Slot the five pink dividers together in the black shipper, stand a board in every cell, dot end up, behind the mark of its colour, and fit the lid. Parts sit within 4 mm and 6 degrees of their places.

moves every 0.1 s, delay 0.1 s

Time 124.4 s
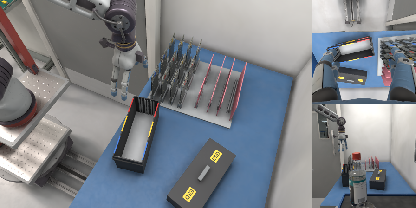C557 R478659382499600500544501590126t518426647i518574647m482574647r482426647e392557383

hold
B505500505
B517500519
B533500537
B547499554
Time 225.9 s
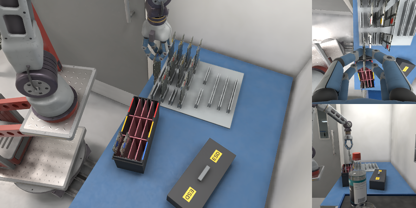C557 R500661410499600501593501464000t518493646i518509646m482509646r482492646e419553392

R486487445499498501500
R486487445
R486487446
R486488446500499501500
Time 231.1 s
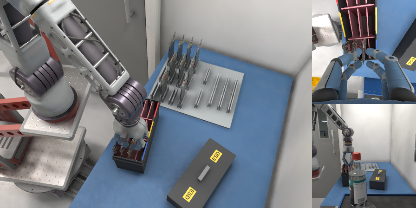C557 R479682338496600502595505469008t518488647i518512646m482513647r482487647e423555373

R522485538i500501500
R527493547500501500500
R529498549
R530501551
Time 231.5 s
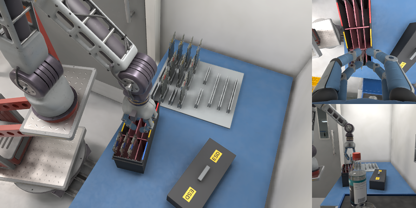C557 R487675352496600502595505469010t518487647i518513646m482513647r482487647e421554379

R530502551500501499500
R530502552
R530501551501501499500
R530501551501501499500
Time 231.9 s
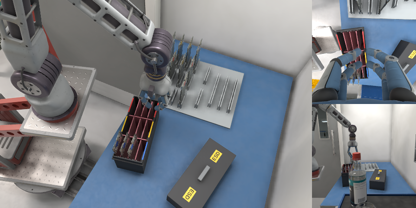C557 R499676372496600501595504468010t518487647i518513646m482513647r482487647e427555383

R530501551
R530501551500501499500
R530501551
R530501551500501499500
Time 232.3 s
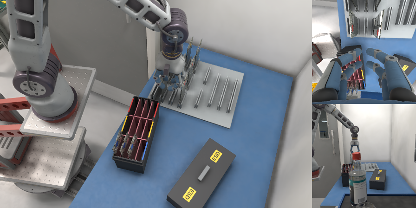C557 R512676393497600500594503467010t518487647i518513646m482513647r482487647e436558389

R530501551500501499500
R529501551501502499500
R529501551
R530501550500501499500
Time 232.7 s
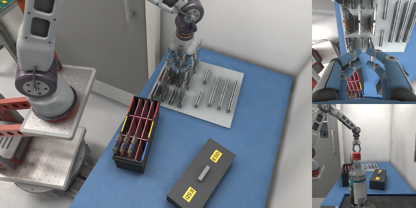C557 R524677414498600500594502465010t518487647i518513646m482513647r482487647e447563397

R530501551
R530501551500501499500
R529502550
R527503546
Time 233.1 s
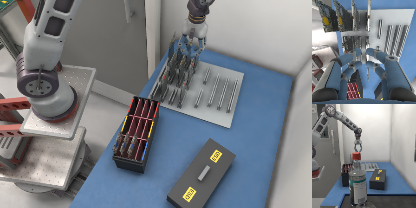C557 R536677435498600499593501464010t518487647i518513646m482513647r482487647e457570407

R523506540
R517509529
R510512518500501499500
R505510508
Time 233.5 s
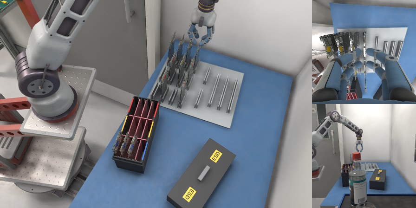C557 R546679451499600499593501463010t518487647i518513646m482513647r482487647e466580416

R502506502
R501503499
R500502499
hold
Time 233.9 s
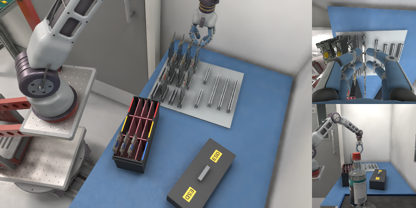C557 R547682453499600499593500462010t518487647i518513646m482513647r482487647e468582418

hold
hold
R499506501t500499500i500501500m500501500r500499500
R499512501
R499516501
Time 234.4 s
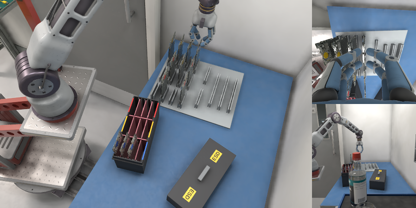C557 R547683453500600499593500462010t518487647i518513646m482513647r482487647e468582418

R500516500
R500515500
R500513500
R500507500
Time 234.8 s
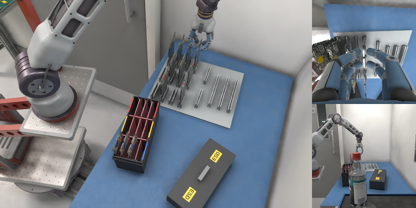C557 R547690453499600499593500463012t518486647i518514646m482514647r482486647e470584419

R500503500
hold
Rr500499500
hold
Rt500504500i500497500m500496500r500504500
R500501500t500505500i500495500m500495500r500505500
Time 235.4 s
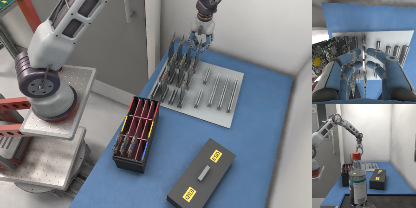C557 R547692453499600499593500463012t518486647i518514646m482514647r482487647e470584419

Rt500505500m500495500
Rt500505500i500495500m500495500r500505500
Rt500501500i500495500m500499500r500501500
Rt500505498i500493497m500492497r500507497
R500497500t500510495i500486493m500485493r500514493
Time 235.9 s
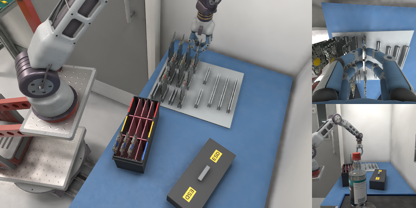C557 R547692453499600499593500463003t518491647i518510647m482510647r482491647e470584419

R500489500t500515492i500481489m500479489r500521489
R500478500t500514493r500520490
R500469500i500482491m500481490
R500461500
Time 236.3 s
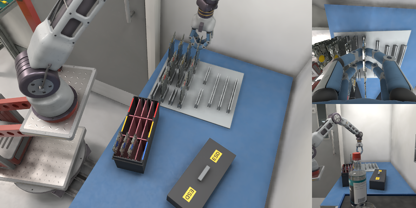C557 R547686453500600499593500463000t518492646i518508646m482508646r482492646e469583418

R500453500
R500447500
R499444500
R497445496
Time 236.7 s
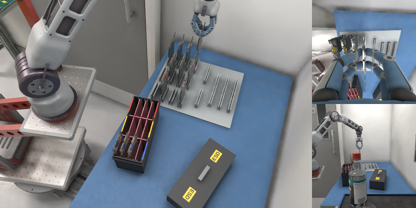C557 R547667453500600499593500462000t518492646i518508646m482508646r482492646e464578416

R495450491
R490458480500499500500
R483469467
R477480456
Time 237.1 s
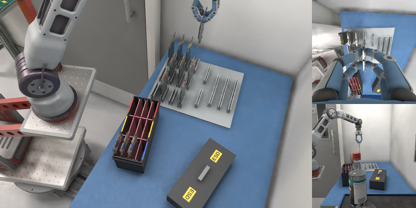C557 R544648448500600499593500463000t518492646i518508646m482508646r482492646e458573412

R475490451500500501500
R474496449500499501500
R474499448
R474501448500499501500
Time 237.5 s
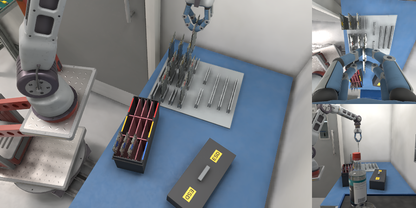C557 R534644428499600500593501464000t518492646i518508646m482508646r482492646e446563402

R474501449
R474500448500499501500
R474500448
R474501448499499500500
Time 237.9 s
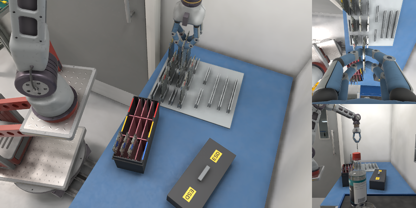C557 R523644407498600501594502465000t518492646i518508646m482508646r482492646e434557393

R473500449499499500500
R473499449
R474500448500499501500
R474501448
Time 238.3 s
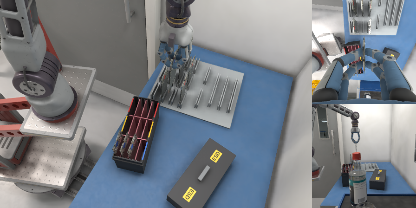C557 R512644386499600501594502466000t518492646i518508646m482508646r482492646e423554387

R474501448500499501500
R473499449499499501500
R474500448499499501500
R474500448
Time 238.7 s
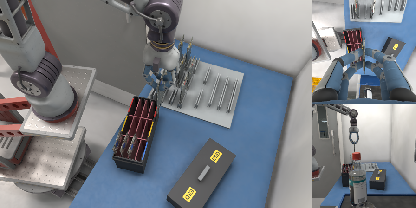C557 R501644365498600501595503468000t518492646i518508646m482508646r482492646e415553384

R474501448500499500500
R475501452
R477504456499499501500
R483507465
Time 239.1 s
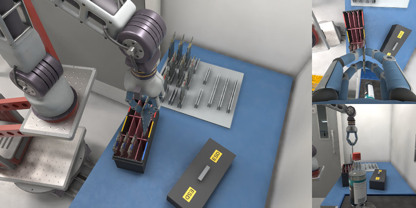C557 R491645344498600502595503469000t518492646i518508646m482508646r482492646e411552383

R489511476
R494511488
R498508495
R500504499
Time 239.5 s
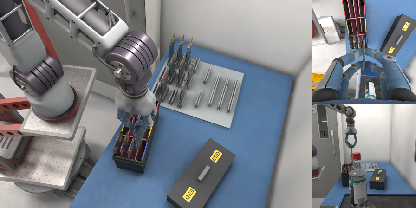C557 R486649336497600501595504469000t518492646i518508646m482508646r482492646e412552381

R501502500
R500501501
hold
hold
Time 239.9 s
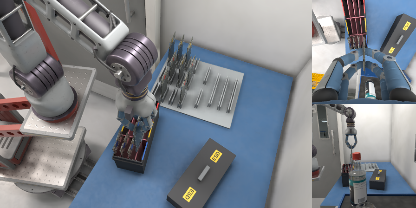C557 R487650336497600501595503469000t518492646i518508646m482508646r482492646e412553380

hold
R501508500
R501517499
R501528499500499501500
R501534499
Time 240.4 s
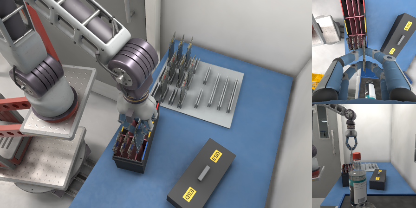C557 R487654335497600501595503469000t518492646i518508646m482508646r482492646e413553380

R501534500
R500532500
R500534500
R500541500
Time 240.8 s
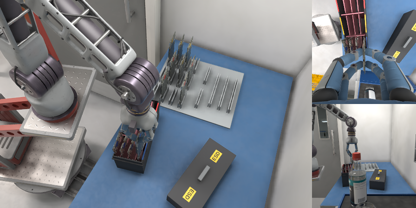C557 R487668336496600501595504470000t518492646i518508646m482508646r482492646e419554376

R500545500
R500545500
R501538500
R501529500500500501500
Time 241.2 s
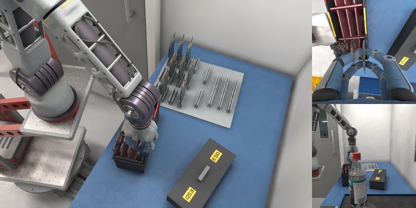C557 R487686336496600501595504470000t518492646i518508646m482508646r482492646e429557371

R501518500
R500511500
R500504500
hold
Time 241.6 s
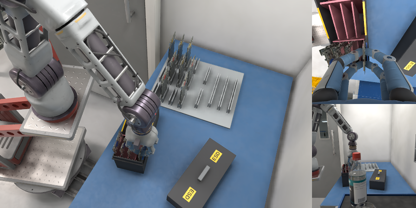C557 R487693336495600501595505470000t518492646i518508646m482508646r482492646e435559367

hold
R500501500t500510496i500486494m500486494r500515493
Rt500503499i500495498m500495498r500505498
Rt500499500i500501500m500501500r500499500
hold
R500501500t500499500r500499500
R500500500500501501500i500501500m500501500
R500496500t500498500i500502500m500502500r500498500
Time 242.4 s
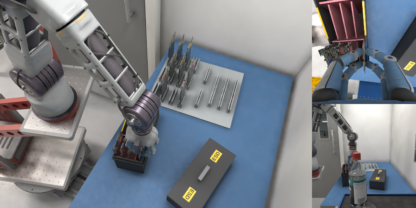C557 R487693336495600501595505470004t518490647i518510646m482510647r482490647e435560367

R500492500
R496488501
R493487502t500499500r500499500
R494485501t500499500m500501500r500499500
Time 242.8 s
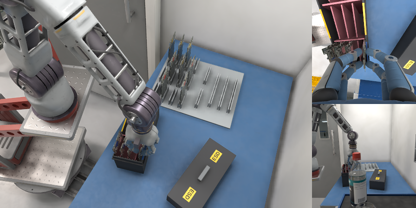C557 R487690336494600501595506469007t518489647i518512646m482512647r482489647e433559368

R498483501
R502477505r500499500
R505473512i500501500
R511476525
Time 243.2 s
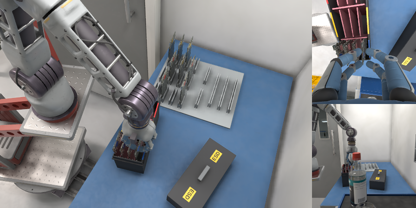C557 R486683337494600501595506469008t518488647i518512646m482513647r482488647e428557371

R516484537500500499500
R520493547
R521499551500501499500
R523502553
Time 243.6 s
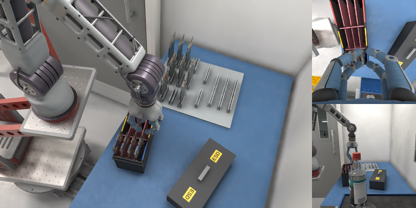C557 R491675350495600500595505469009t518488647i518513646m482513647r482487647e424555378

R523501553500501499500
R523501552501502499500
R523501552
R523502552501501499500
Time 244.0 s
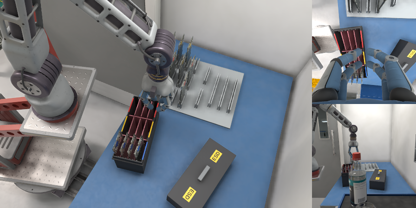C557 R501676371496600500594504467009t518488647i518513646m482513647r482487647e428556383

R523502553500501499500
R522502553500502499500
R523501553
R523501552501501498500
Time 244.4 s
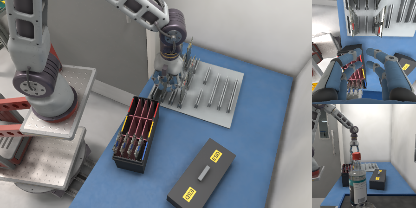C557 R510677393497600499594503465009t518488647i518513646m482513647r482487647e435558389

R523501552501501498500
R522501552
R522502552501501499500
R520504547
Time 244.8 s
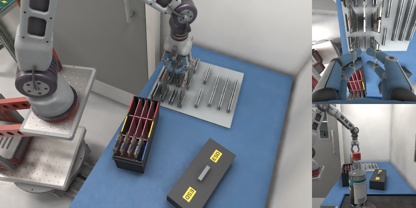C557 R519677414498600499593501464009t518488647i518513646m482513647r482487647e443561397

R518506540500501499500
R513510528
R508512518
R503510508
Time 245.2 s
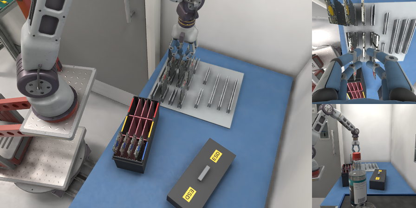C557 R527680430499600499593500463009t518488647i518513646m482513647r482487647e451566405

R501506502
R500503499
R500502499
R500501500
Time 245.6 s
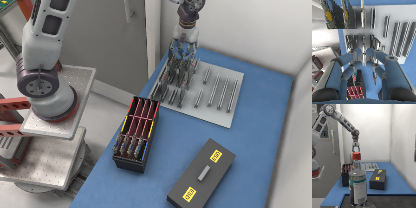C557 R527683432500600499593500463009t518488647i518513646m482513647r482487647e453567406

hold
hold
hold
R500505500t500498500i500501500m500501500r500499500
R500511501
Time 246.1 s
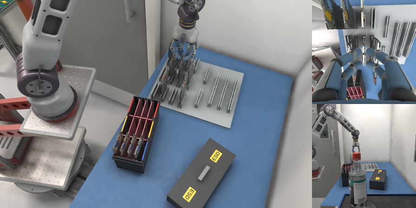C557 R527683432500600499593500463009t518488647i518513646m482513647r482487647e453568406

R500515501
R500515500
R500514500
R500512500
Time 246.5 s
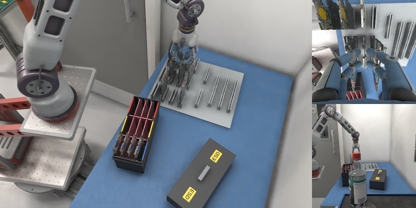C557 R527689432500600499593500463012t518486647i518514646m482514647r482486647e455569407

R500507500
hold
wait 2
R500500500t500504500i500497500m500496500r500504500
R500501500t500505500i500495500m500495500r500505500
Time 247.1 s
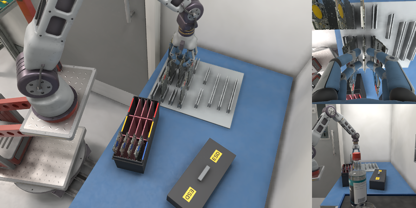C557 R527691432500600499593500463012t518486647i518514646m482514647r482486647e457570408

Rt500505500m500495500r500505500
Rt500505500i500495500m500495500r500505500
Rt500503500i500495500m500499500r500501500
R500499500t500505498i500493497m500492497r500508497
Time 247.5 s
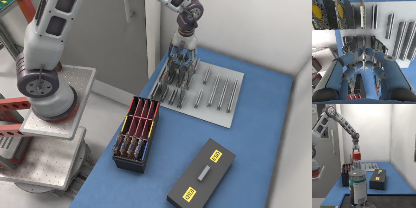C557 R527691432500600499593500463003t518491647i518510647m482510647r482490647e457570408

R500492500t500509495i500486493m500485493r500515493
R500483500t500514492i500480489m500479489r500521489
R500472500i500481490
R499464500
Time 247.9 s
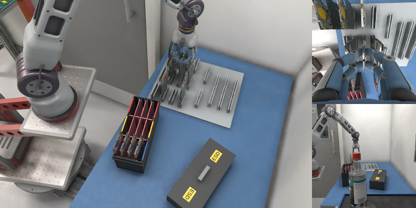C557 R527687432500600499593500463000t518492646i518508646m482508647r482492647e455569407

R497454497t500512494r500519490
R493448492
R488446484500499500500
R482449477500498500500
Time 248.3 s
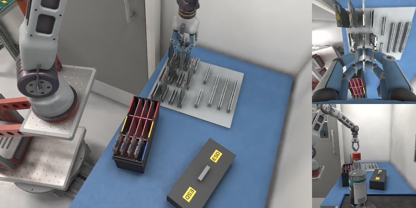C557 R526668430500600500593500463000t518492646i518508646m482508646r482492646e447564404

R476456469500497500500
R471463464500497500500
R468471459500496499500
R465477456499496499500
